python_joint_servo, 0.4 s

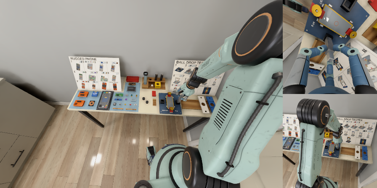R joints 21 23 121 10 24 -20, 389 -152 122, 8 0 -100, 98 -17 8, 20, tips 0 -17 147, 16 9 147, -16 9 147. Torso joints 286. Base. Camera 42 202 744, 54 -6 -84, -11 -99 0
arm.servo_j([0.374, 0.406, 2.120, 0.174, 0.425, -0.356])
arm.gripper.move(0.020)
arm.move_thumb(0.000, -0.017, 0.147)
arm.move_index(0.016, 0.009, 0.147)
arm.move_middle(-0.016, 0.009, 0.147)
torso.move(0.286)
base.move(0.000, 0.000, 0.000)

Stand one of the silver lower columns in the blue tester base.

arm.servo_j([0.374, 0.406, 2.121, 0.175, 0.422, -0.356])
arm.gripper.move(0.025)
arm.move_thumb(0.000, -0.021, 0.146)
arm.move_index(0.019, 0.010, 0.147)
arm.move_middle(-0.019, 0.010, 0.147)
